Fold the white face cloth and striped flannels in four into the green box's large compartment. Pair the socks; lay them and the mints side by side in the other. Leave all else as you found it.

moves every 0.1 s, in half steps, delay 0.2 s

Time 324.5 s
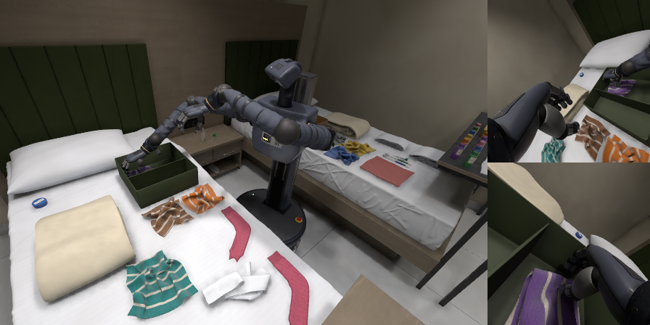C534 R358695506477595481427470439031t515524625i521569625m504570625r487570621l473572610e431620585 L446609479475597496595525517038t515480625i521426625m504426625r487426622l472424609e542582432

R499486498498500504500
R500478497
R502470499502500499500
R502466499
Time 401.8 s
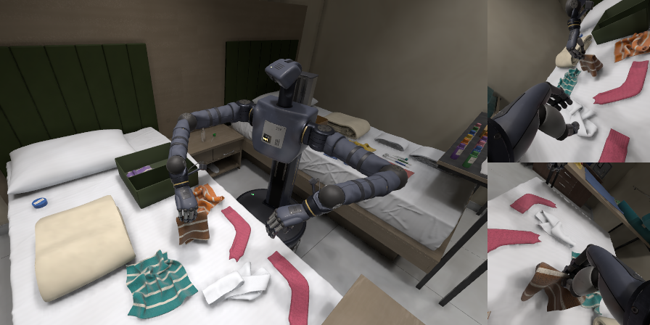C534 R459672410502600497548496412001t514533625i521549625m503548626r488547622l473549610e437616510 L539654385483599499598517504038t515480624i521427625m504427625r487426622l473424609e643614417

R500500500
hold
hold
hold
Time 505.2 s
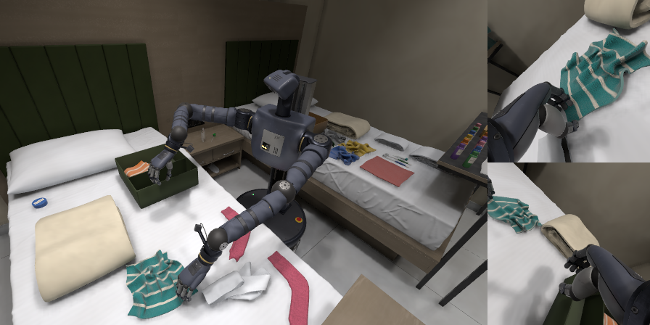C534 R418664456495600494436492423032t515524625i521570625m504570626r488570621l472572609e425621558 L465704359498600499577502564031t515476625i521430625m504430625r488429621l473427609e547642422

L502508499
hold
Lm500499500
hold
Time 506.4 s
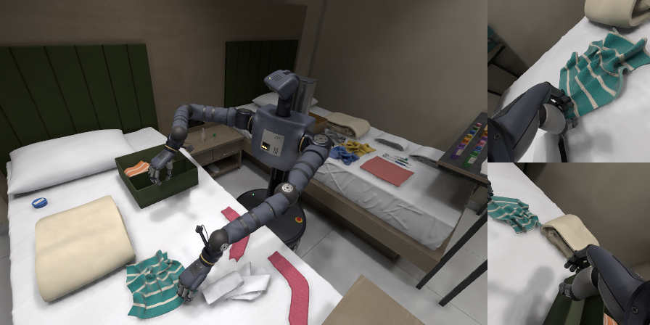C534 R418664456495600494436492423032t515524625i521570625m504570626r488570621l472572609e425621558 L465706359496600496576506564019t515469625i521435626m504435626r488435621l473435609e550644420

Lt500495500i500509499m500506500r500504500l500504500
Lt500495500i500509499m500506500r500504500l500504500
Lt500494499i500508499m500506499r500504500l500504500
Lt500493499i500508498m500507499r500504500l500504500
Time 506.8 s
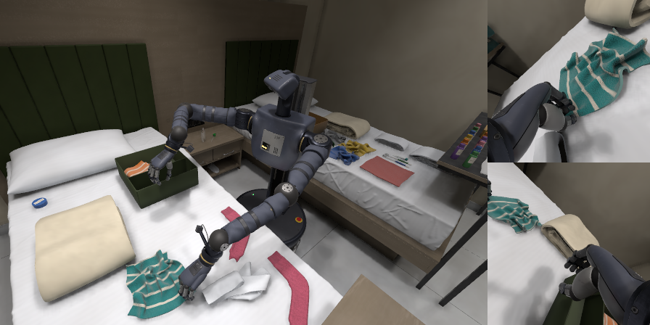C534 R418664456495600494436492423032t515524625i521570625m504570626r488570621l472572609e425621558 L464706359495600496576506564008t515464625i521442626m504440626r488439621l473439609e550644420

Lt500492499i499506498m500507499r500505500l500504500
Lt500496499i499503499m500506499r500505500l500504500
Lt500488496i499509497m500503498r500509500l500507500
Lt503472488i498518493m501508496
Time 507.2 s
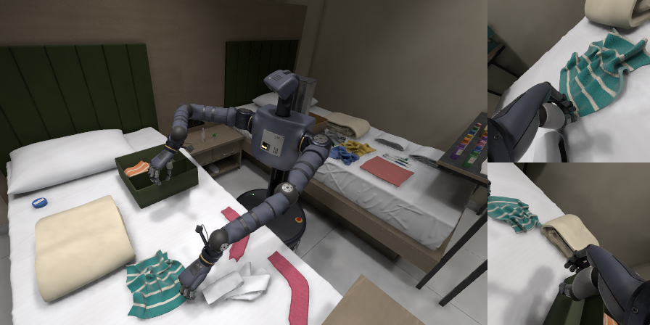C534 R418664456495600494436492423032t515524625i521570625m504570626r488570621l472572609e425621558 L464706359495600496576506564002t515462626i522445627m504445627r488445621l472444609e550644420

Lt505459478i497525489m501511494
Lt506456475i497527487m501512494
Li498527487
Lt506457475
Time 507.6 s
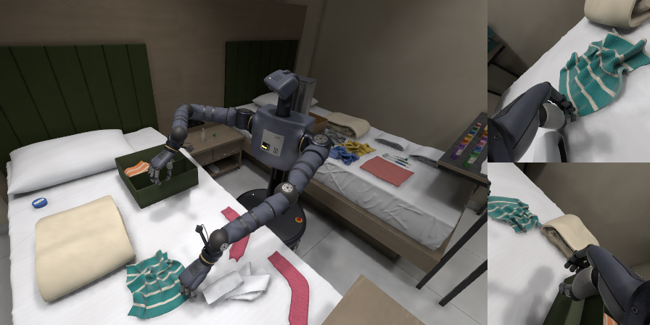C534 R418664456495600494436492423032t515524625i521570625m504570626r488570621l472572609e425621558 L465706359496600497576506564000t515461625i521446627m504447625r487453622l472451609e550644420

R500502497
R508510480 L501500502499500498500
R514520461 L501494502
R515524452 L503488500497502500500
R517522454 L503484500
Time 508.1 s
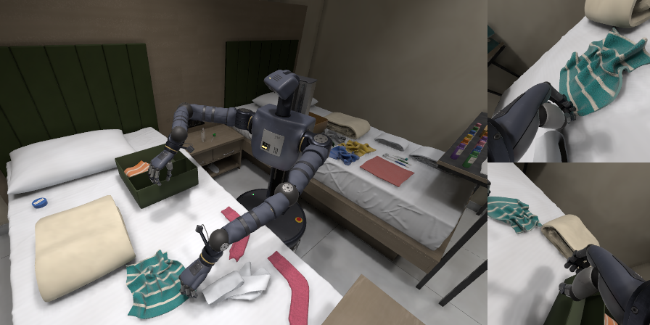C534 R419664454495600494436492423032t515524625i521570625m504570626r488570621l472572609e425621557 L465706359496600496576506564000t515460625i522446627m505447625r487453621l472451609e551644420

R518522456502500499500 L503482500
R517522454 L501482502499500498500
R517522454 L501484502497500500500
R517522454e508504453 L503484500497502500500
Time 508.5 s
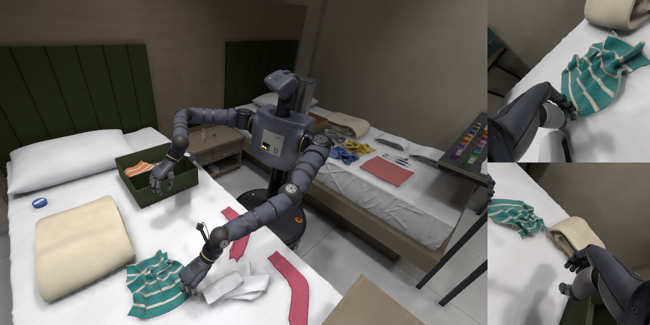C534 R422669444496600495436493423032t515524625i521570625m504570626r488570621l472572609e425623546 L465703359496600495577506564000t515460625i522445627m505447625r487453621l472451609e554642417

R514524451500502500500e512500448 L506480498496504498500
R515524448502502499500e514506444 L510478497493504497500
R514524446 L513478498493504497500
R514524446501502502500 L513476498493504497500
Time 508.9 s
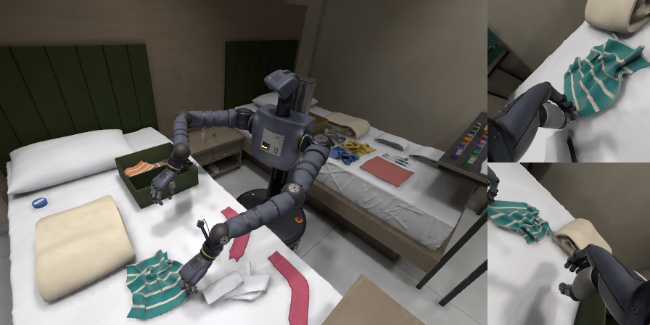C534 R426675434496600495436494424032t515524625i521570625m504570626r488570621l472572609e427624535 L466699359497600492578507562000t515460625i522445627m505447625r487453621l472451609e556640415

R514524446501502502500 L512476499492506496500
R514524446 L512478499494506495500e515480490
R514524446501502502500 L513478498495504496500e516476488
R514524446503502500500 L513476498493504497500e519482489
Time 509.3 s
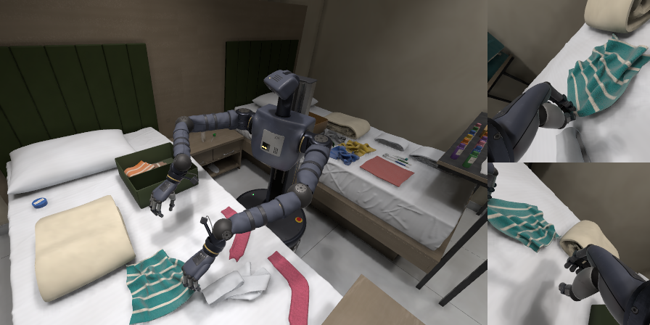C534 R429680422496600497435495424032t515524625i521570625m504570626r488570621l472572609e431627522 L469694359499599486580509559000t515460625i522445627m505447625r487453621l472451609e561638412

R514524446 L513476498493504497500
R514524446501502502500 L513478498493504497500
R514524446501502502500 L512478499495506496500
R514522451 L512478499495506496500
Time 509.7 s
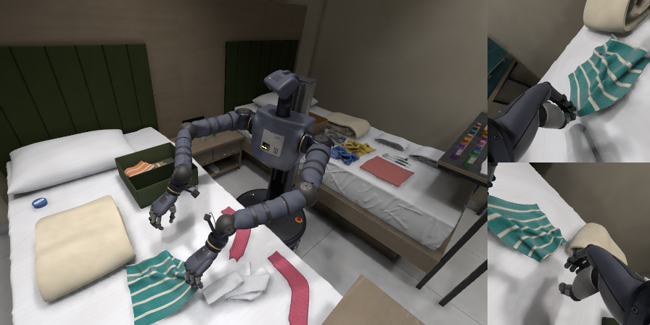C534 R431685410496600499434497425032t515524625i521570625m504570626r488570621l472572609e438630510 L472689358501598482582510556000t515460625i522445627m505447625r487453622l472451609e565634410

R508514470 L508486497496502498500
hold
hold
hold
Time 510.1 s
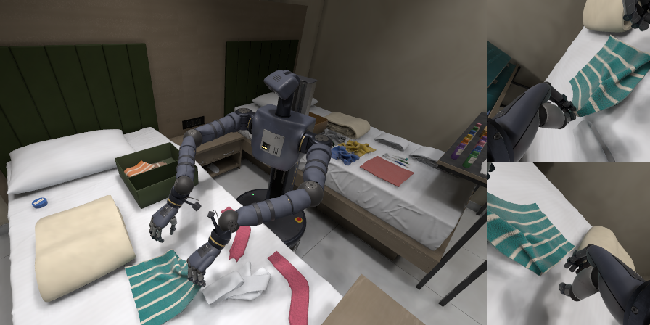C534 R434690400496600500434497425032t515524625i521570625m504570626r488570621l472572609e446633500 L474685357502597478584510553000t515460625i522445627m505447625r487453622l472451609e568631408

hold
R515506494t500499500r500501500l500501500 L500500503
R529514489500500497500 L500502503
R535518487i500501500 L498504501
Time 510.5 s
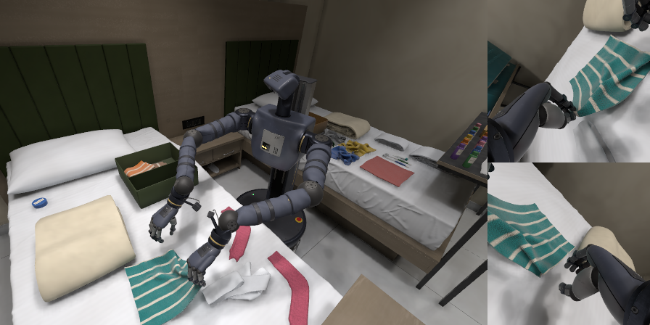C534 R434690400496600499434497425032t515524625i521570625m504570626r488570621l472572609e446633500 L474685357502597478584510553000t515460625i522445627m505447625r487453622l472451609e568631408

R532516487e516502484 L500504500
R532516487499500498500 L498504501
R532514487498500497500 L500504503
R534516489 L500504503
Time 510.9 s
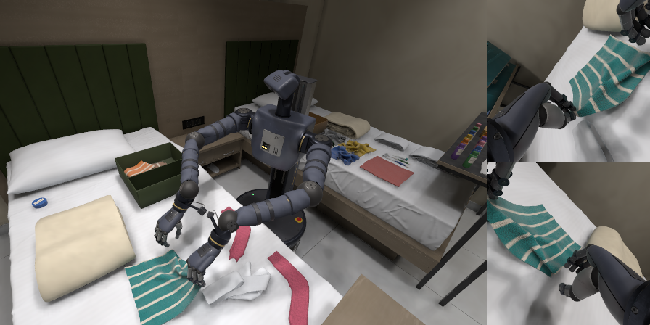C534 R441694398497600500434498425033t515523625i521571625m504570626r488571621l472573609e449634496 L473686358502597478584510553000t515460625i522445627m505447625r487453622l472451609e568632409

R531516488500500497500 L498504501
R521522492
R510526497
R503528500
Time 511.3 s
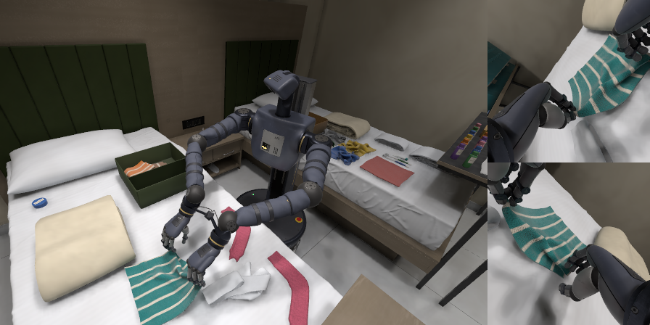C534 R448697395499600499433499425033t515523625i521571625m504570626r488571621l472573609e452636494 L473687358502597478584510553000t515460625i522445627m505447625r487453622l472451609e568632409

R504526499
R504520499
R502512499
R500508500
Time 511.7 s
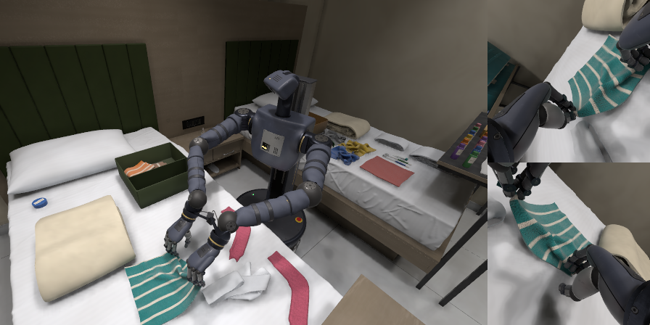C534 R449703395499600499433499425033t515523625i521571625m504570626r488571621l472573609e454640493 L473687358502597478584510553000t515460625i522445627m505447625r487453622l472451609e568632409

R500508500
R498508501m500501500
R500508500
Rm500501500
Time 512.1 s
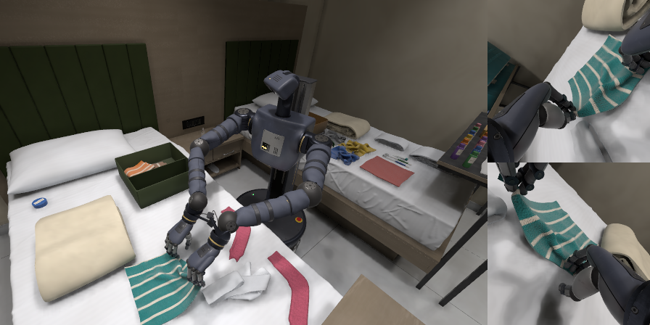C534 R450705394499600499433499425033t515523625i521571625m504570626r488571621l472573609e455641492 L473687358502597478584510553000t515460625i522445627m505447625r487453622l472451609e568632409

hold
hold
R507504510500502500500
R513504518i499500501e487494509
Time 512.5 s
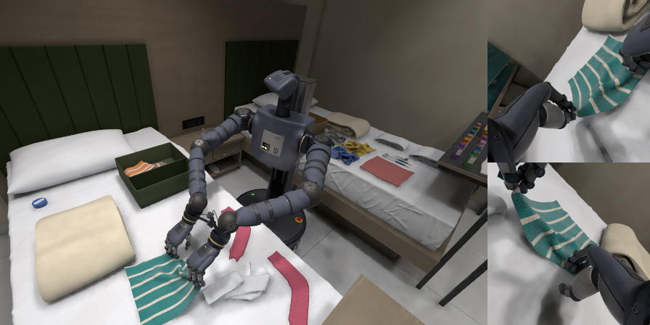C534 R449706394499600499433499425033t515523625i521571625m504570625r488571621l472573609e455641492 L473687358502597478584510553000t515460625i522445627m505447625r487453622l472451609e568632409

R515504521500504500500i499500500m500501500
R514500520
R514500520500504497500m499500500
R514500520m500499500
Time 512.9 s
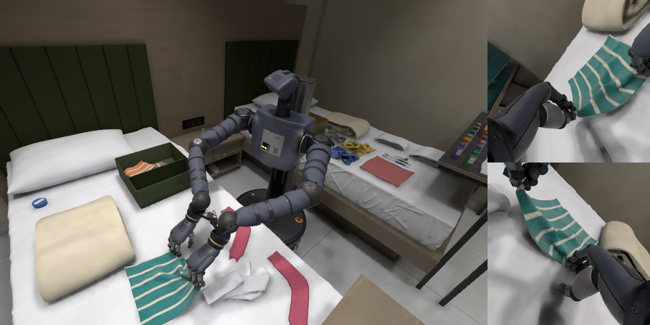C534 R452706397499600499432498427034t515523625i521572626m504571625r488571621l472573609e453641494 L473687358502597478584510553000t515460625i522445627m505447625r487453622l472451609e568632409

R515500518500502500500i501499500
R514500520501504502500
R515500518
R515500518500502500500i500499500
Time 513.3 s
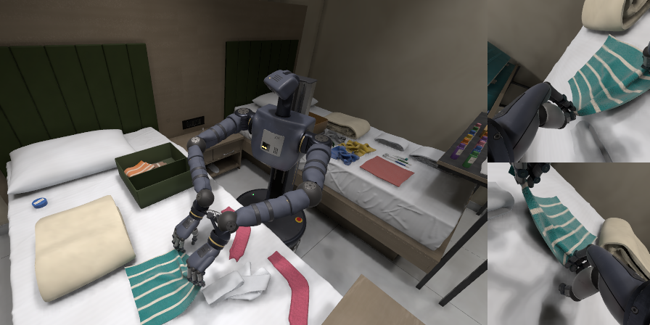C534 R455706401499600498430498428034t515523625i521571625m504571625r488571621l472573609e450641496 L473687358502597478584510553000t515460625i522445627m505447625r487453622l472451609e568632409

R514500520500504500500
R513500518
R510500510
hold
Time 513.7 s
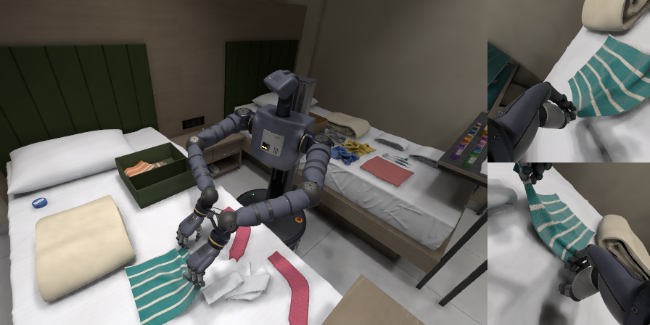C534 R458706406499600498428498430033t515523625i521570625m504571625r488571621l472573609e448641498 L473687358502597478584510553000t515460625i522445627m505447625r487453622l472451609e568632409

Ri500501500
hold
R500498500
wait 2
R499490498500502500500e500490497
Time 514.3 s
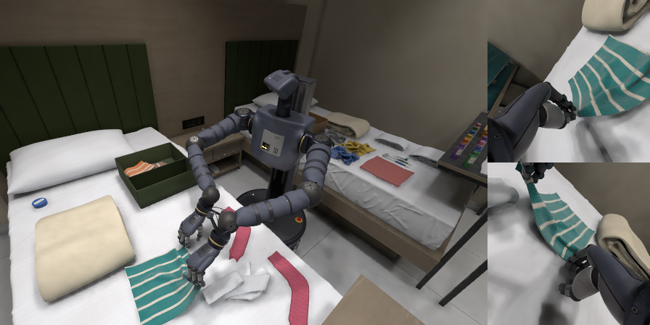C534 R459706407499600499428498430033t515523625i521571625m504571625r488571621l472573609e448641499 L473687358502597478584510553000t515460625i522445627m505447625r487453622l472451609e568632409

R497478495e499482498
R497472492500502500500e501480494
R494476492e500486497
R490486485500502500500
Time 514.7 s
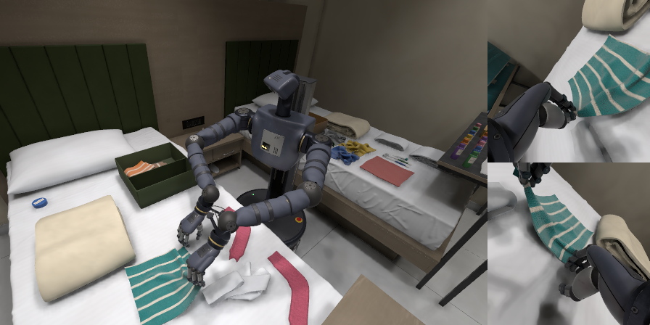C534 R458703406499600499428498431033t515523625i521571625m504571625r488571621l472573609e448639498 L473687358502597478584510553000t515460625i522445627m505447625r487453622l472451609e568632409

R481494477500504500500
R478498472500504500500
R478500472500504500500
R479500473
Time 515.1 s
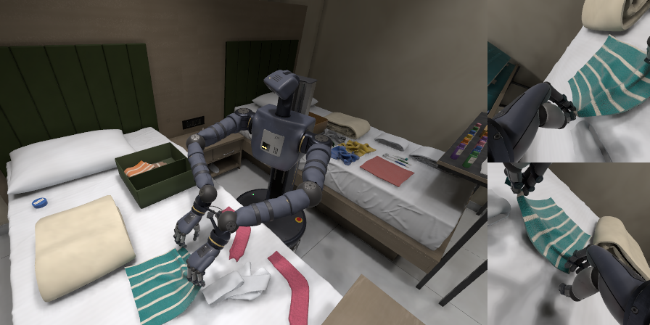C534 R456700403499600499426499432033t515523625i521571625m504571625r488571621l472573609e449637496 L473687358502597478584510553000t515460625i522445627m505447625r487453622l472451609e568632409

R480500475500502500500
R487506485
R495512493498502501500
R499514498
